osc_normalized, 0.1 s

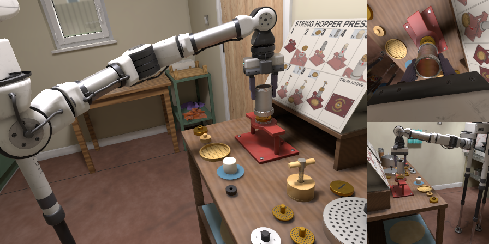R 845 261 198, 0 0 -100, 99 -10 0, 52. Base. Camera 593 -474 467, -2 92 -40, 99 -5 -15

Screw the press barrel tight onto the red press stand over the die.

[0.006, 0.027, -0.026, 0.000, 0.000, 0.000, 0.24, 0.000, 0.000, 0.000]
